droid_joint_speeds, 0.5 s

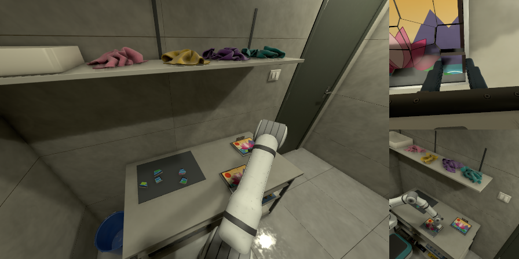R joints 56 55 87 -5 40 129, 383 -506 48, -7 -1 -100, -1 -100 1, 38. Torso joints 484. Base. Camera 5 115 824, 76 -32 -56, -39 -92 0

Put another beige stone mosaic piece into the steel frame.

[0.00, 0.01, 0.00, 0.00, -0.01, -0.01, 0.70, 0.000, 0.000, 0.000, 0.000]
